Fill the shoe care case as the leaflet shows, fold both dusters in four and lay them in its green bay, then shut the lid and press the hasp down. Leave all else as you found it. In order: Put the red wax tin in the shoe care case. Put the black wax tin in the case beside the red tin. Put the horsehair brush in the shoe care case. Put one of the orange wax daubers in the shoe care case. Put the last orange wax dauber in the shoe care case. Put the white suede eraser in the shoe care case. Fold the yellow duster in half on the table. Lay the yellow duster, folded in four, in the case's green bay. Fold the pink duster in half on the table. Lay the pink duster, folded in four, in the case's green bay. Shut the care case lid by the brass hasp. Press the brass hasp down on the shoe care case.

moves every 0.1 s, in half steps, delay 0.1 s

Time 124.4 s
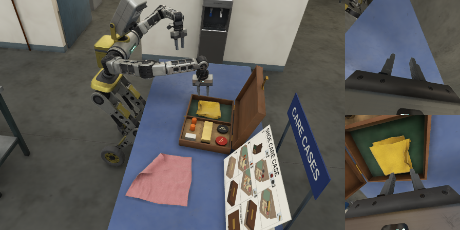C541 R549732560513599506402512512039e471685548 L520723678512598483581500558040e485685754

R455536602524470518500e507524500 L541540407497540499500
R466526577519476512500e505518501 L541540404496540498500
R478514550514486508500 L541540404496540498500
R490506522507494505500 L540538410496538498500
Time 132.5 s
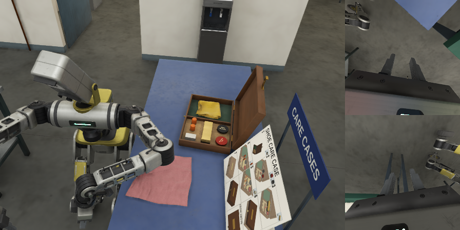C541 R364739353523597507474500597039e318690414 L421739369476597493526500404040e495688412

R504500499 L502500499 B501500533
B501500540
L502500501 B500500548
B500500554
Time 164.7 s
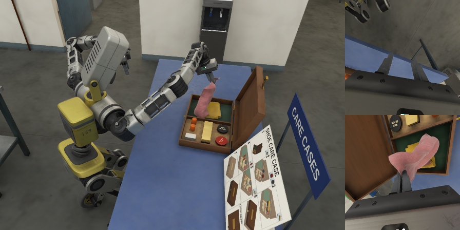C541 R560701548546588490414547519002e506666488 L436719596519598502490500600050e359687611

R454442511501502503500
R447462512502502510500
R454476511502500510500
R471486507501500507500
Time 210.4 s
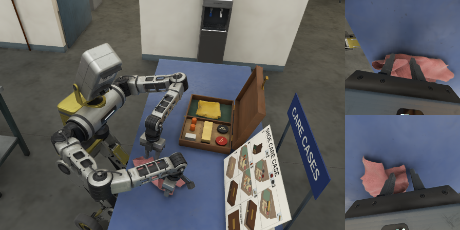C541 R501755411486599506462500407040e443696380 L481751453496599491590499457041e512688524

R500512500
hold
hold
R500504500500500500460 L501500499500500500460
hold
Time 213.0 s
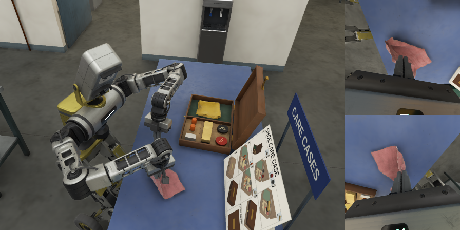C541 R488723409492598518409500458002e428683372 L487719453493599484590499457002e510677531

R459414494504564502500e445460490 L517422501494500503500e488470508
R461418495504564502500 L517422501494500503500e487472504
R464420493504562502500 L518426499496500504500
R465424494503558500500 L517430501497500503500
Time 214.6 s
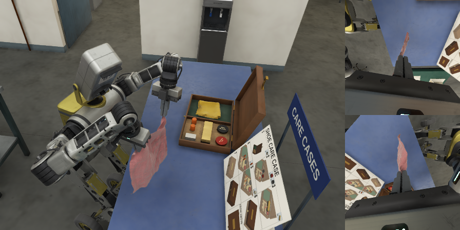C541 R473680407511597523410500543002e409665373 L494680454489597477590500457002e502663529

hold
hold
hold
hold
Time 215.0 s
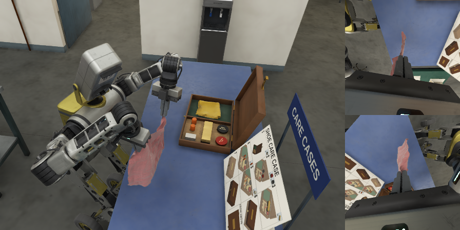C541 R473680407511597523410500543002e410665373 L494680454489597477590500457002e502663529

hold
hold
hold
hold
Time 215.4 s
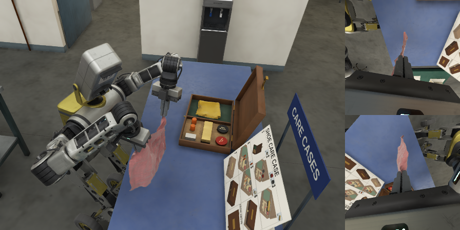C541 R473680407511597523410500543002e410665373 L494680454489597477590500457002e503663529

hold
hold
hold
hold
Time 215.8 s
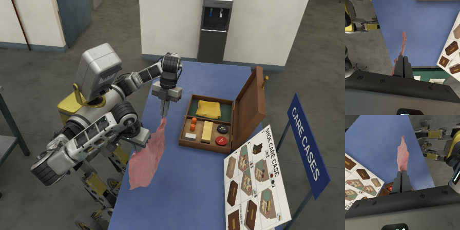C541 R473680407511597523410500543002e410665373 L494680454489597477590500457002e503663529

hold
hold
hold
hold
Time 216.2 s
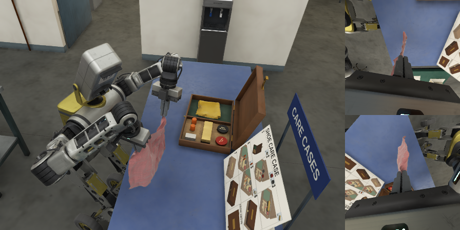C541 R473680407511597523410500543002e410665373 L494680454489597477590500457002e503663529

hold
hold
hold
hold
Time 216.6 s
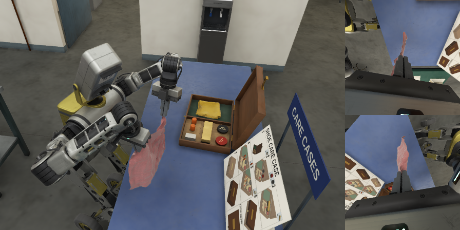C541 R473680407511597523410500543002e410665373 L494680454489597477590500457002e503663529

hold
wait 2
R493504504 L493504504
R483508508 L484508509501500499500
R468514513 L471516518e500498524
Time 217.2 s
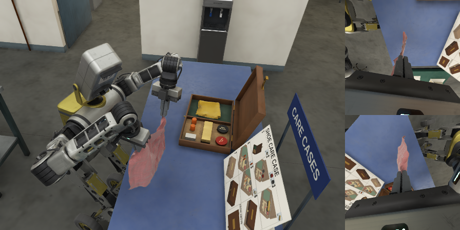C541 R472681407511597523410500543002e409666373 L494681454489597477590500457002e503663529

R457520518 L459522526e501500534
R449524522 L455524530
R451524520 L458522528
R464518514 L468518521
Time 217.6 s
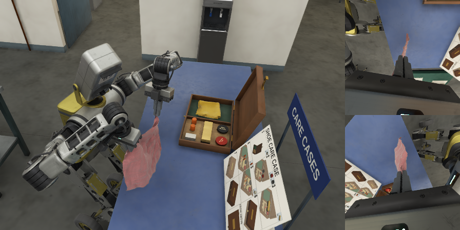C541 R463685411511597522410500543002e402669370 L486685459490597478591499458002e503663535

R477510507 L480512513
R490504504 L491506508
R499504501 L499504501
R504512499 L506510497
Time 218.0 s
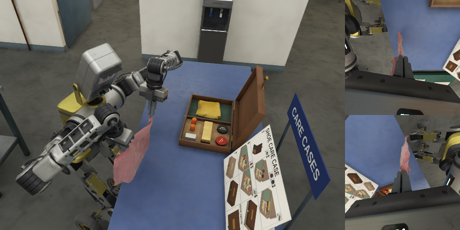C541 R458688413511597523410500543002e399671368 L481688462490597478590500457002e504664538

R510524493e499504499 L512522495
R519540491e499510496 L517540492
R526550487 L525552488
R538558482 L538558482
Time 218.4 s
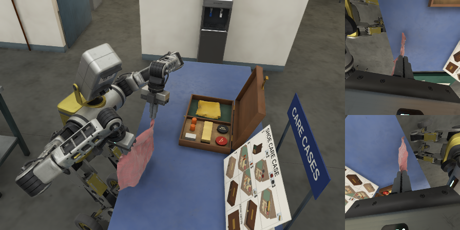C541 R460693412511597523410500543002e398672367 L483693461490597478591500457002e505667538

R548560478 L548560478e514528498
R554560476 L555560474
R555558474 L558558474
R557560473 L557558473
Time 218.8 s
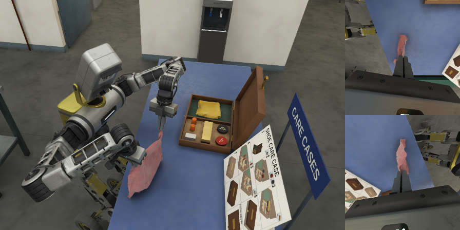C541 R471707407510597523409500542002e404678366 L494708456490597478590500457002e509676536

R557558473e531512501 L557558473
R557558473 L557558473
R557558473 L558558474
R558558472 L559558473499498499500
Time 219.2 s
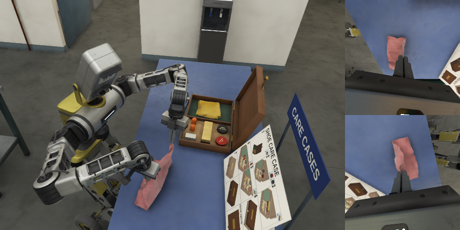C541 R484721401510597523409500542002e412682366 L507721450490597478590500457002e512683532

R559556473497500497500 L561556472497500497500e505526479
R559554473496500496500 L561552472497500494500e503520476
R561550472496500493500 L561548472496500493500
R562546470498502491500e538516512 L562546470496500493500
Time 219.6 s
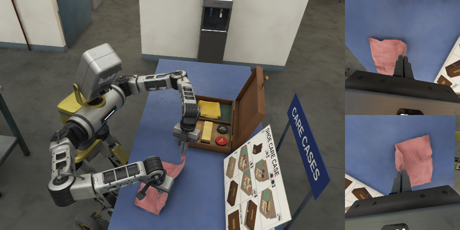C541 R495732395511597522409501542002e419685367 L519731445491597477591498458002e513688528

R562544470498502491500e536516513 L562544470496500493500
R559544470496500493500e538520515 L559544473498498491500
R555546474496500493500e539520516 L555544474496498493500
R546546480 L546546480497500494500
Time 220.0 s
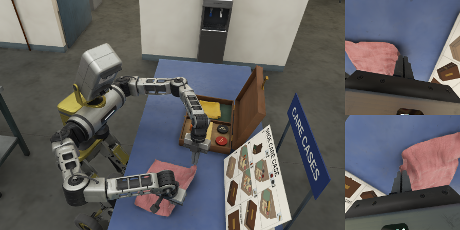C541 R509742389517597520410507542002e428690370 L532742438497597475590492458002e513693521

R538542482 L539544483
R528534486499500499500 L528534486
R519524491499500499532 L517524490500500500532
R509512498 L509512495
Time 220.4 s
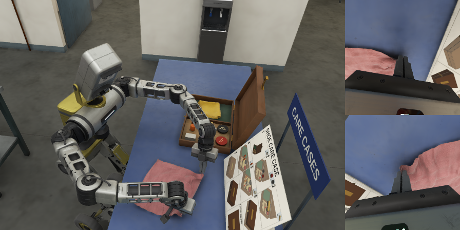C541 R517751385519596519410509542002e435694374 L541751434499596474590490458002e512699514

hold
hold
hold
hold
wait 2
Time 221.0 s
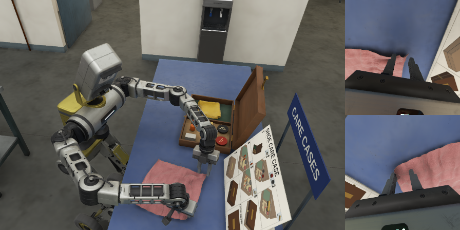C541 R519753384519596518410510542034e436695374 L542752434499597474590490458034e511700513

R500498500 L500498500
R500490500 L499490501
R500480500 L499480501
R497464500 L499464501
R496450501 L496450501
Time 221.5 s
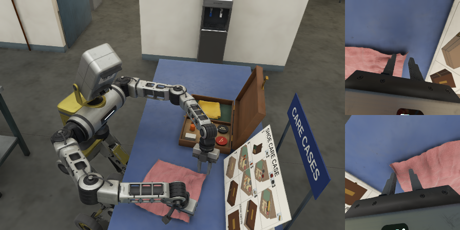C541 R518748384519596518410510542034e436694374 L542748434499596474590490458034e511698513

R496442501 L496442501
R497444503 L496444501e494468503
R497458503 L496458501e496472498
R499474501 L499474501500500500500
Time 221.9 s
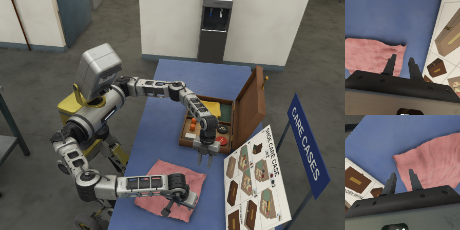C541 R518737385519596518410510542034e435690375 L541737434499596474590490458034e511693513

R500488500 L500490500
L500498500
hold
hold
R487502504500500500506 L486502505500500500506
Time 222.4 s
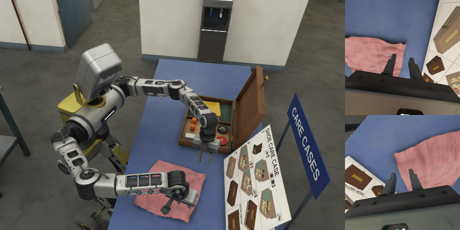C541 R517735385519596518410510542034e435688375 L541735434499596474590490458034e510691513

R470504508501498501500e472492485 L467504511500498503500
R443506514501496504500 L440504520501496504500
R420508522503496506500 L415506529503496506500
R404508525504496507500 L399508532503496506500e509494554
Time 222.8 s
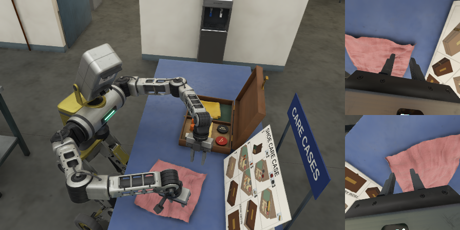C541 R508736387517597519409508541040e429687372 L531736438497597474591492460040e512691519

R397508529504496507500 L394512535502496509500e505488547
R394510529504494507500 L389512536502496509500
R398514528504494507500 L394512535504496507500
R414516524503496506500e436508486 L408516530504496507500
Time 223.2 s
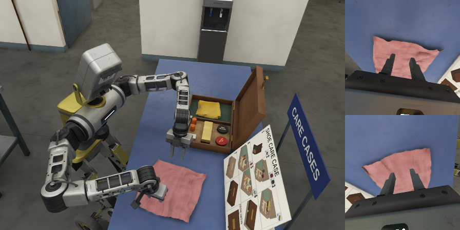C541 R486739394511597522407502538040e412689364 L507738445494597475593497462040e513689530

R431520519 L425522525
R451522512 L447524519
R469518507 L466520510
R484510503 L484510503
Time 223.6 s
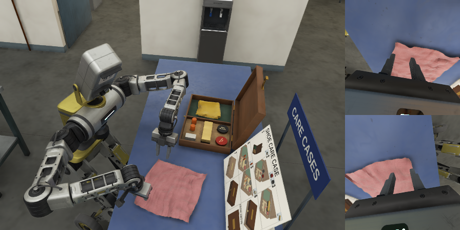C541 R472743397510597523407501537040e399691362 L493743450492597476593499464040e514690533

hold
L499500501
hold
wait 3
R503508500500498500500 L500510500500498500500
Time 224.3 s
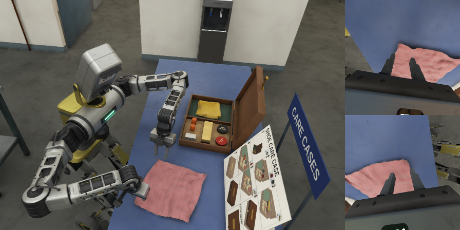C541 R471744398509597523407500536040e398692361 L492743450491597477593500464040e514691533

R504518502501496501500 L499520499
R504532502500496503500 L499532499501496501500e502508496
R506540500500496500500 L496540498500496500500e502510496
R506540500 L496540498
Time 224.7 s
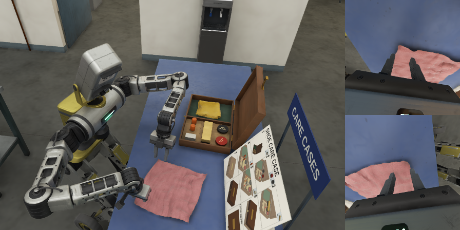C541 R472748398508597523406499534040e399693361 L491748450491597477594500466040e514692533

R503534500500498500500 L499536499500498500500
R500528500 L500528500
R500522500 L500520500
R499512501 L500512500
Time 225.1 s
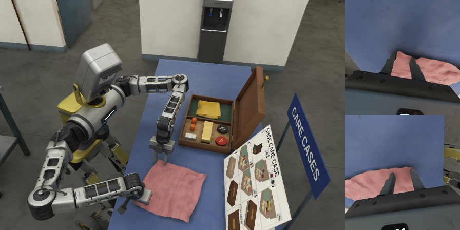C541 R472755398507597524406499533040e400695361 L491755450492597477594500467040e514695532

hold
hold
R500506500500500500490 L501506501500500500490
R500506500500500500490 L501506501500500500490
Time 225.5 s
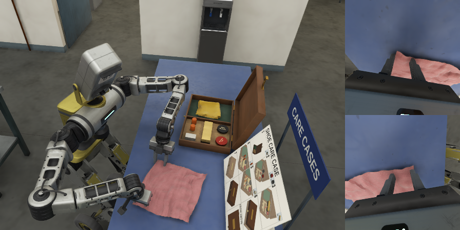C541 R472756398508597523406500533036e400696361 L491756450492597476594500467030e514696532

R500504500501500501490 L501504501501500501490
R499504499501500501490 L501504501501500501490
R499504499499500501490 L500504500500500500490
R499504501499500501490 L501506501501500499490
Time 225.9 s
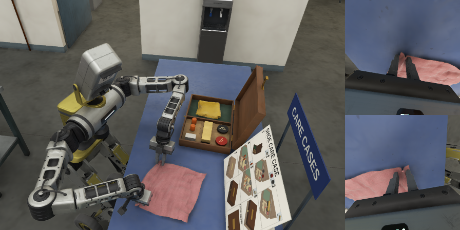C541 R472756398508597524406500533016e400696361 L491756450491597476594500467020e514696532

R499504501501500501492 L501506501501500499492
R500504500501500501495 L501504501500500500495
L501504501501500501500
hold
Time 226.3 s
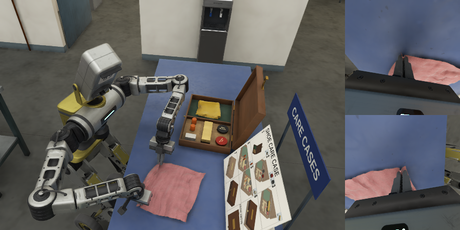C541 R472756398508597524405500533003e400696361 L491756450492597476594500467002e514696532

R499504499
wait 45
R501492499 L503492500
R506476497 L506476500
R510448496500500500495 L510448496
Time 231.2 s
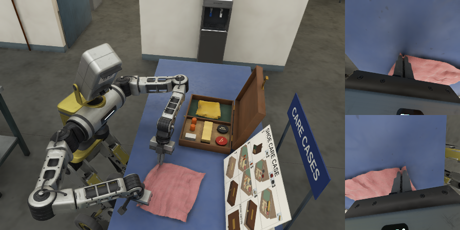C541 R472756398507597524405499533002e400696361 L491756450492597477594500467002e514696532

R513426496e507470505 L514428495
R520416495500502500500e515464508 L520416492500502500500
R526412496e522466510 L527412494
R531408496500504500500e531464513 L539406492500504500500
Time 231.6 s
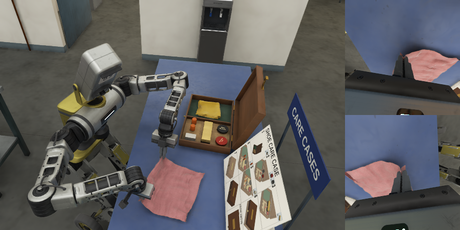C541 R475741397508597523406500533002e403690362 L494741449492597477594500467002e514690533

R537402496500506500500e537458517 L546400491500506500500
R541398495500506500500e541456522 L549400488500506500500
R541398495500506500500e544458525 L550400490500506500500
R541400495500506500500e547454531 L550398490500506500500
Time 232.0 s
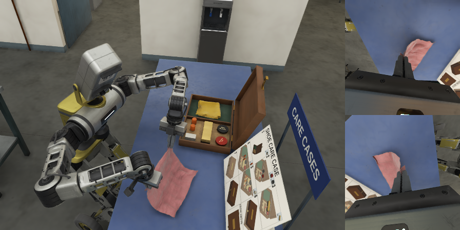C541 R483719396509597523407499537002e410681366 L504719447491597477593500463002e511681530

R541402495500506500500e546452536 L550400490500506500500
R537410496499506499500 L547408490499504499500
R533420497499504499500 L540420491500504497500
R524442497500504500500 L529444493
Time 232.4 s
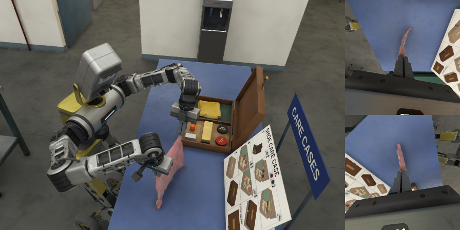C541 R492698395510597523409499541002e420671373 L515698445489597477591501459002e507673522

R514466498 L519466497500500500500
R507486499 L510484499
R504498499 L504496499
R509506495 L509508495
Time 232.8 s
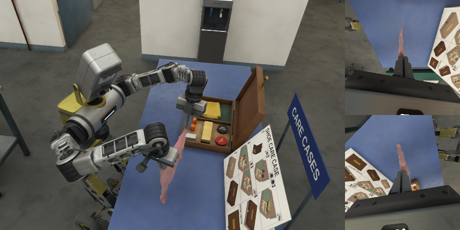C541 R496689394510597523409499542002e426668378 L519689444489597478591500458002e504669517

R512514495 L513516494
R493532504 L494532503e510510520
R468546515 L468546515e519514545
R452554522e447522462 L452552522
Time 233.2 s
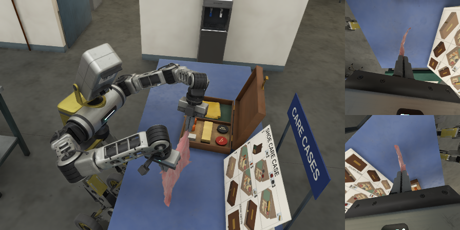C541 R496692394510597522409499542002e425669377 L520692444489597478591500458002e505670518

R446558524e444522465 L449558524
R444560524 L445562526
R444560524 L443562527
R443560527 L442560528
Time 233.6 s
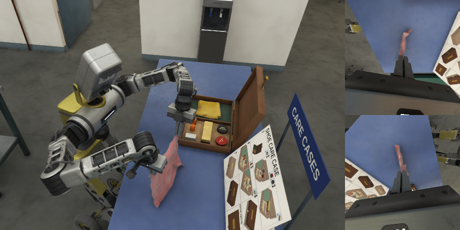C541 R483707400510597522409500543002e411677368 L507707450490597477591500458002e510677532

R442560528 L441558527
R439558528 L441558527
R439556528e450522486 L439558528e503514527
R441554527 L442556528e503512524
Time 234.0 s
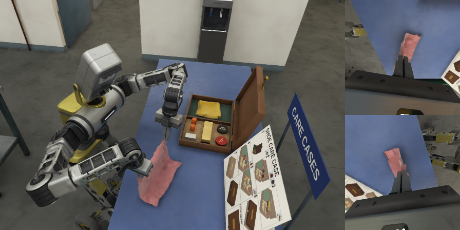C541 R472718405510597522409500542002e403682364 L496718455490597477591500458002e511681537

R445550526 L446550527e502510517
R460540518 L458540519
R474526510 L475526512
R488512505 L488512505
